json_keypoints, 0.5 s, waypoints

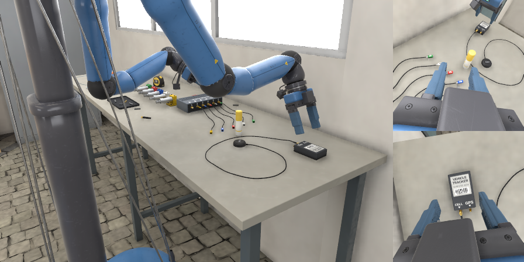R 602 -231 84, 4 -41 -91, -100 -9 0, 74. L 474 140 171, 50 -70 -50, -82 -58 0, 44. Base. Camera -197 -911 477, 45 81 -37, 86 -50 -4
{"right": {"points": [597.5, -181.4, 193.4, 648.5, -226.9, 84.2, 554.9, -235.4, 84.4]}, "left": {"points": [414.1, 224.8, 231.6, 448.2, 121.9, 171.1, 500.0, 158.6, 171.1]}, "base": [0.0, 0.0, 0.000]}

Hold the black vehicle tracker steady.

{"right": {"points": [592.5, -199.8, 167.1, 643.9, -245.3, 58.1, 550.3, -253.8, 58.0]}, "left": {"points": [414.2, 224.8, 230.9, 448.3, 121.9, 170.4, 500.1, 158.6, 170.4]}, "base": [0.1, 0.1, 0.000]}
